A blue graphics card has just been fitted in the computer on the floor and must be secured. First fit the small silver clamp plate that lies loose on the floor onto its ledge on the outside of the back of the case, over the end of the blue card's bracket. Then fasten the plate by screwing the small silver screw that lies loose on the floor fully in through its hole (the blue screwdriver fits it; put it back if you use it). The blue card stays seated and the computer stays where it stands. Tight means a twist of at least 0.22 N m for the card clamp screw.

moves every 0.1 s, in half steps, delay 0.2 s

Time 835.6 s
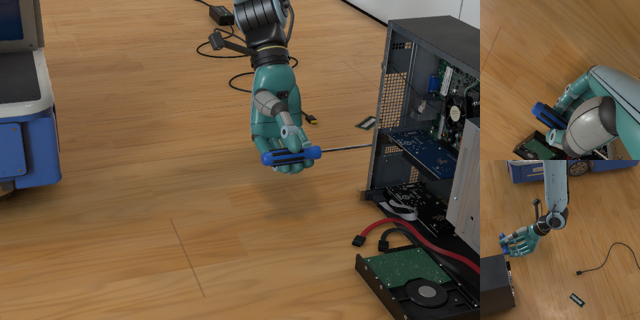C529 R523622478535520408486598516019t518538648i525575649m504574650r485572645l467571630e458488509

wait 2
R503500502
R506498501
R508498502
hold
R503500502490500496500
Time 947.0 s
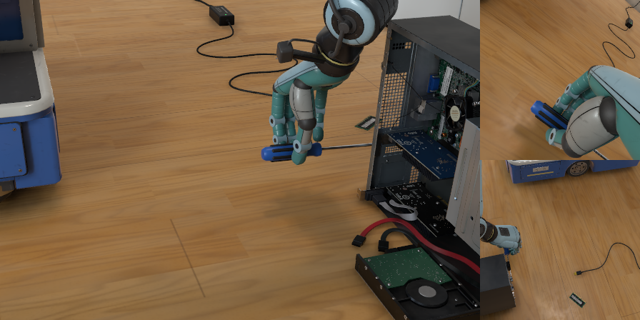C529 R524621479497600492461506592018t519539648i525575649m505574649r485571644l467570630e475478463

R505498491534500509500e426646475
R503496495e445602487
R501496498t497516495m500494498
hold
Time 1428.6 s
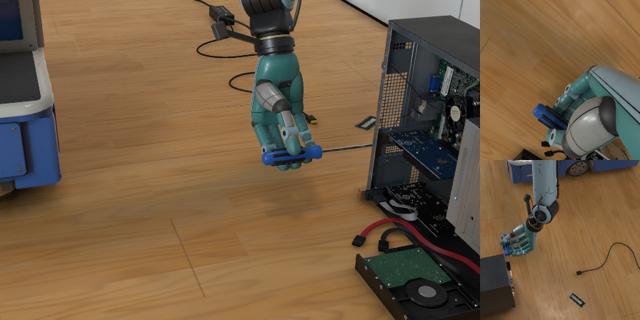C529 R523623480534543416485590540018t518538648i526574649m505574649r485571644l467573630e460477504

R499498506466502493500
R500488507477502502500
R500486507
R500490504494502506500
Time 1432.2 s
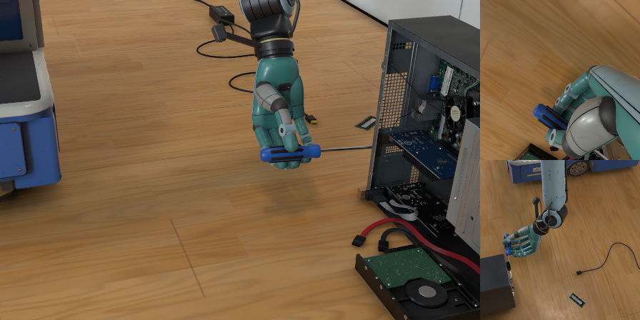C529 R523623482529528409489596526018t518538648i526573649m505574649r485571644l467573630e458487509

R500492481523486509500
R502490489537494513500
R500492496543498515500t501524491r501497499
R499500502535504505500e520450468
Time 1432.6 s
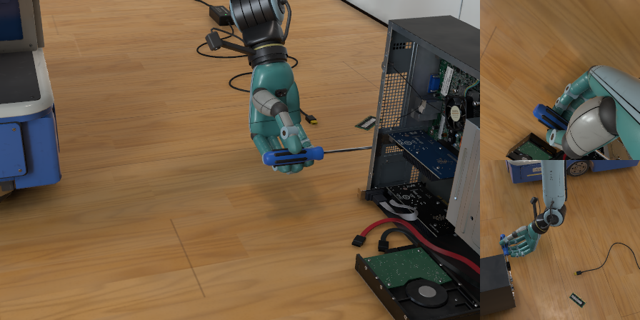C529 R523622479538529412485596526018t518538648i526573649m505574649r485571644l467573630e459480506

R498510511522510495500
R495516511498510487500
R498516511479508485500
R498512508465504485500
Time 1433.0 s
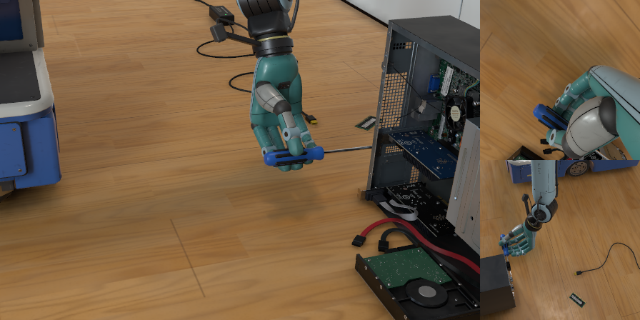C529 R523623479536544418483590541018t518538648i526573649m505574649r485571645l467573630e462475502

R497508505459504486500
R500498504465502495500
R500488504477500502500
R500486504487500506500
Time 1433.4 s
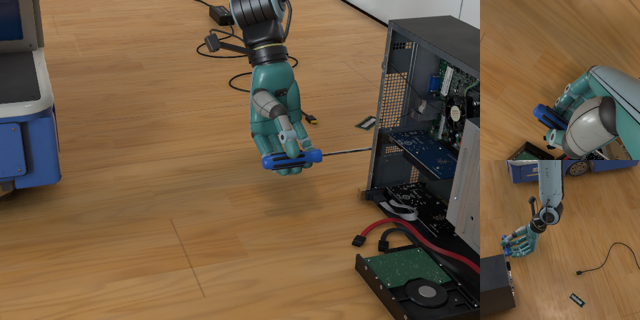C529 R523624480535528411492596527018t518538647i526573649m505574649r485571645l467573630e455487508

hold
hold
hold
hold
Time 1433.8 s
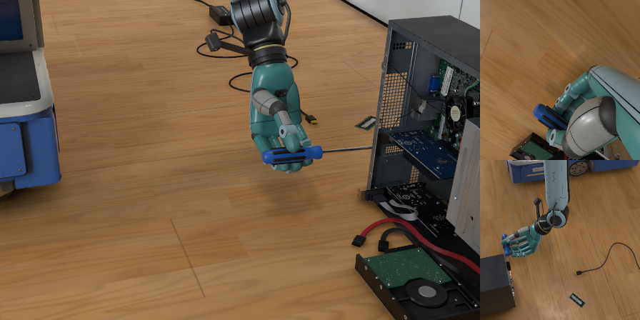C529 R523623480534522409489598519018t518538647i526573649m505574649r485571645l467573630e456488509

R502500501
R504500500
hold
hold
Rt502524491
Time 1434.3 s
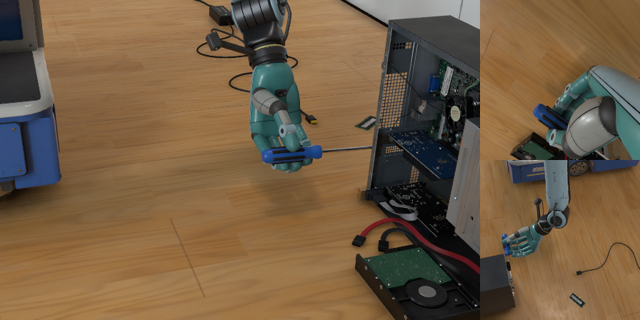C529 R523623481534522409489598519018t518538647i526573649m505574649r485571645l467573630e456489509

hold
hold
R502498501
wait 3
R497500498
R494500499
R492500498
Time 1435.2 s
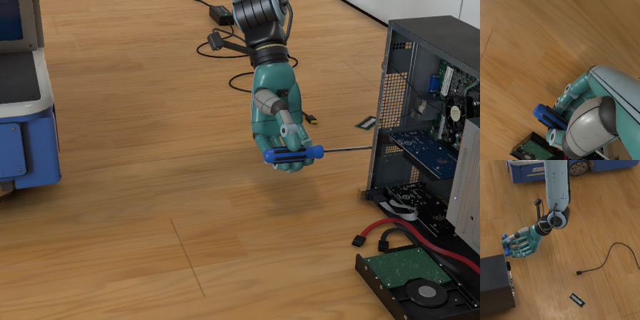C529 R523622481534522409489598519018t518538647i526573649m505574649r485571645l467573630e456489509

hold
hold
hold
hold
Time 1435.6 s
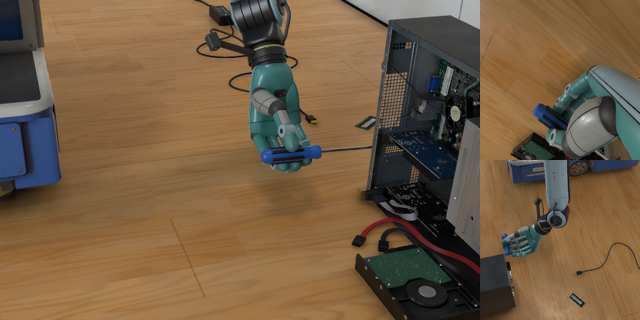C529 R522623480534522409489598519018t518538647i526573649m505574649r485571645l467573630e456488509

R499496502
hold
R498494503
R499496502
hold
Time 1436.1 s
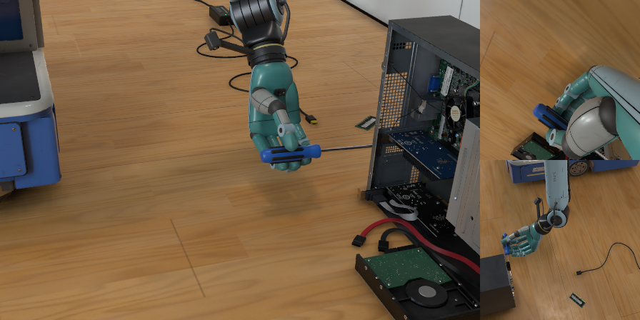C529 R522622481534522409489598519018t518538647i526573649m505574649r485571645l467573630e456488509

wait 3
R502500501
R506500501
R508498502
R508498502
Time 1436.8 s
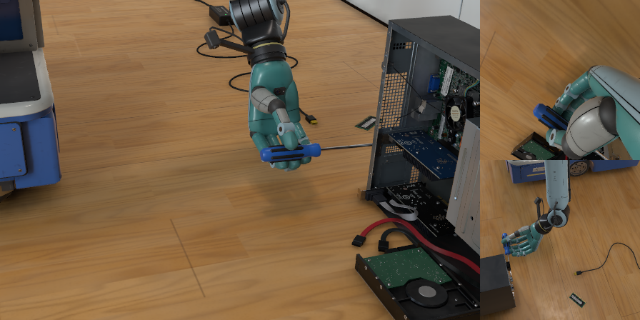C529 R522622481534522409489598519018t518538647i526573649m505574649r485571645l467573630e456488510

hold
hold
hold
R504504493501494494500
R506508487505488491500
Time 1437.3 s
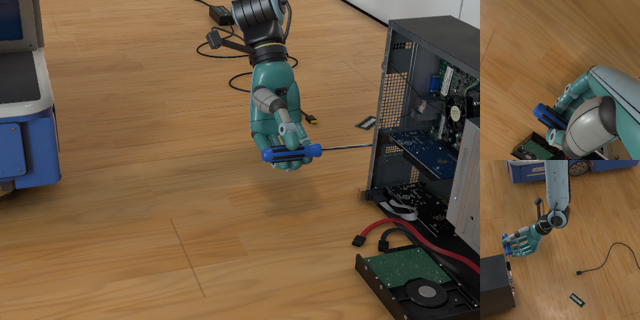C529 R523622481534522409489598519018t519538647i526573649m505574649r485571644l467573630e456488510

R507506485518488494500
R506500490529492502500
R504492493540496511500
R504488498543500515500
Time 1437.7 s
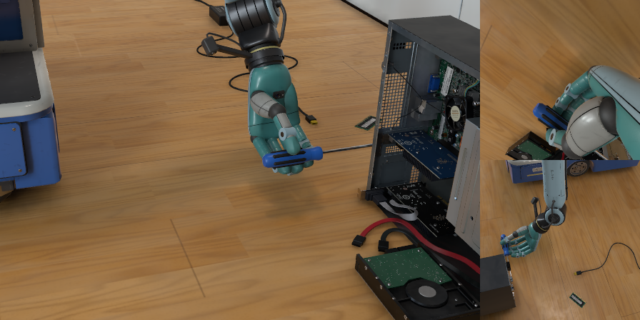C529 R523623479539526412490596525018t519538647i526573649m505574649r485571644l467573630e456485507

R504482509533508515500
R502478523515518514500
R501484524492518509500
R502494520474512500500
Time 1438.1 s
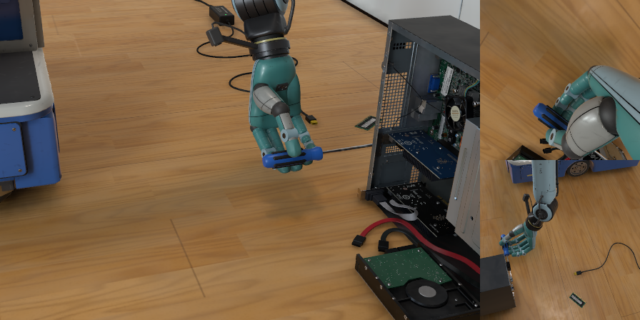C529 R523622480535544417484590541018t519538647i526573649m505574649r485571644l467573630e462474503

R502502513462506493500
R501506506458500488500
R504510490468490483500
R505516480485482482500
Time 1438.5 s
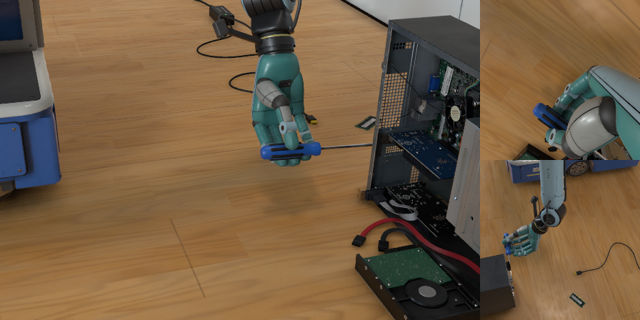C529 R523622482530531410486595528018t519538647i526573649m505574649r485571644l467573630e460482509

R506512478507482488500
R504502486526486500500
R504494493539492510500
R504490498542498512500
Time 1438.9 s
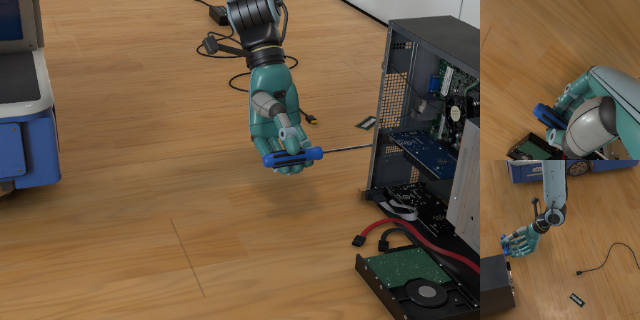C529 R523624479539527412490596525018t519538647i526573649m505574649r485571644l467573630e457484507

R502494508534506509500
R500498519520514503500
R500502519498516496500
R501506514477512491500e472556530
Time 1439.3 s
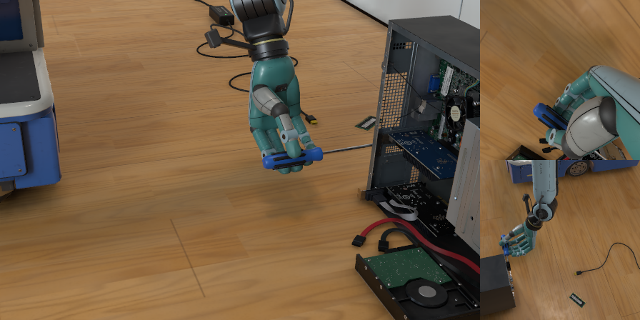C529 R523624480537544418486590542018t519538647i526574649m505574649r485571644l467573630e462474503

R501508510463506487500
R503506507458502488500
R502498501466498493500
R504490498476494501500
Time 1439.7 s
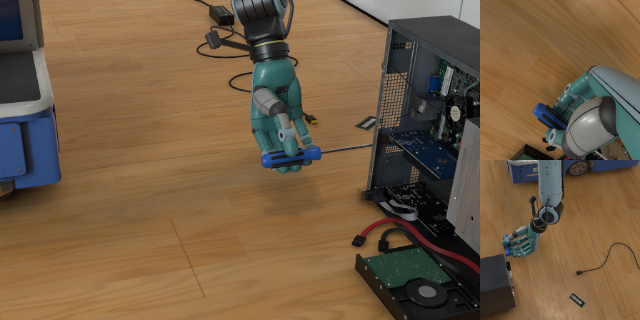C529 R523624481534531411492595530018t519538647i526574649m505574649r485571644l467573630e457484508

R502486497
hold
hold
hold
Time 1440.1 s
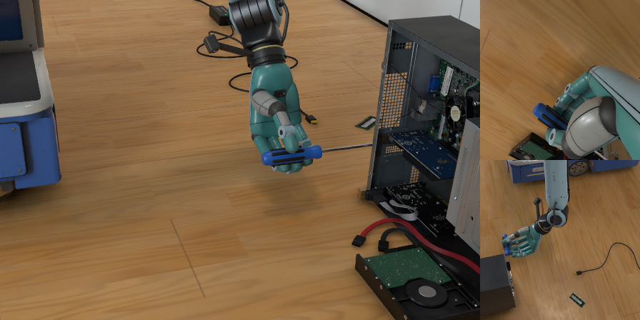C529 R523623481536522409491598520018t519538647i526573649m505574649r485571644l467573630e456488509

R503498502500500500500
hold
Rt500524492i498485495
hold
R502496508500506500500
R502492513501510503500
R502490513513510506500
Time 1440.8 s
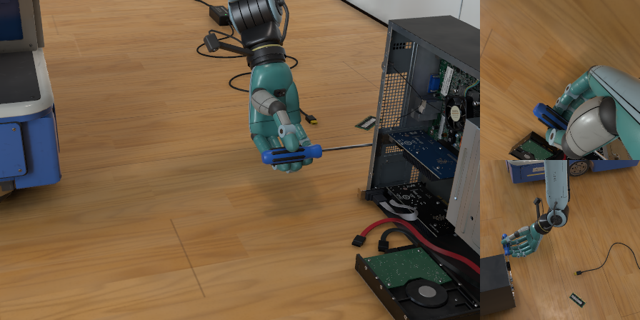C529 R523623481536521409491598519018t519538647i525574649m505574649r485571644l467573630e456488510

R502490508525506509500
R502488504538504511500
R503488499543502510500
R504488498545502511500
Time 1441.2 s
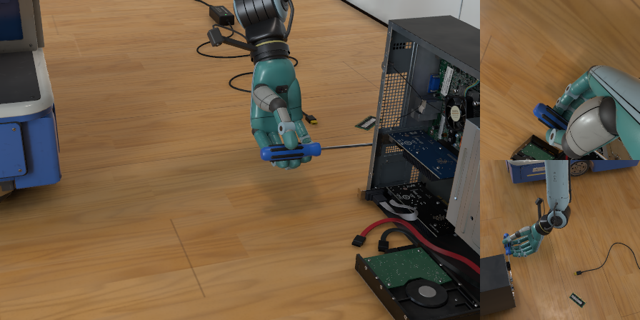C529 R522622482531529409488596526018t519538648i525574649m505574649r485571644l467573630e459482509

R502490497545502511500
R503490495547502512500
R505490491545500511500
R507494481535490505500
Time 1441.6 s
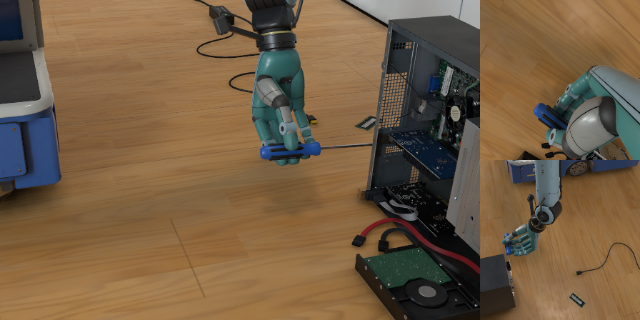C529 R522622482528550418483587547018t519538648i525574649m505574649r485571644l467573630e466470502

R507502469520482498500
R507506474497482493500
R504508486477488488500t499523492r500497499
R502508497465494485500
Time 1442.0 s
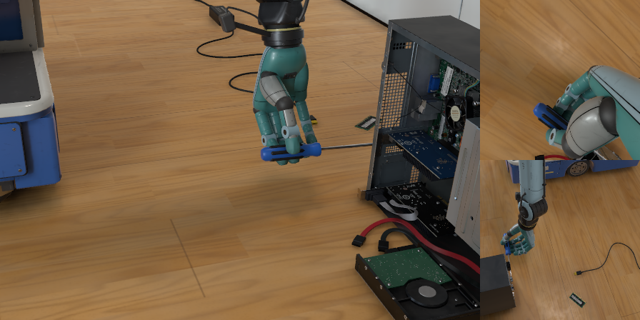C529 R523622480531564429477577560018t519538648i525574649m505574649r485571644l467573630e469464495

R501506506458500484500
R500500519467510489500
R499492532480520497500
R498488529502520504500
